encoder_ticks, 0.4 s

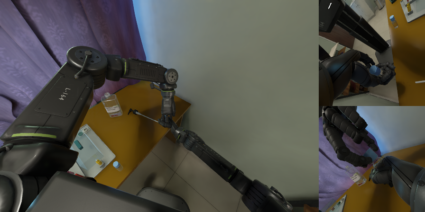R joints 27 21 -64 86 -15 12 131, 457 117 871, -19 98 -8, 98 19 10, 0, tips 17 54 89, 18 34 60, 5 33 59, -8 31 55, -18 31 45. L joints 99 20 -119 80 134 -79 -129, 470 69 925, 11 -10 -99, 98 14 10, 38, tips 13 -14 105, 20 -64 105, 5 -64 105, -8 -34 56, -18 -33 50. Torso joints 729. Base. Head 14 49. Camera 130 19 1397, 64 16 -75, 25 -97 0
2355,2289,1325,3024,1873,2190,3540,0,17,54,89,18,34,60,5,33,59,-8,31,55,-18,31,45,3172,2280,699,2961,3577,1154,582,38,13,-14,105,20,-64,105,5,-64,105,-8,-34,56,-18,-33,50,729,0,0,2048,2212,2601

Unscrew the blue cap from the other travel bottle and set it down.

2356,2288,1323,3018,1871,2197,3539,0,22,70,74,17,32,57,5,39,56,-8,35,49,-17,32,45,3219,2251,655,3015,3507,1159,378,38,12,-14,104,20,-64,105,5,-64,104,-8,-33,56,-18,-33,50,730,0,0,2048,2210,2601
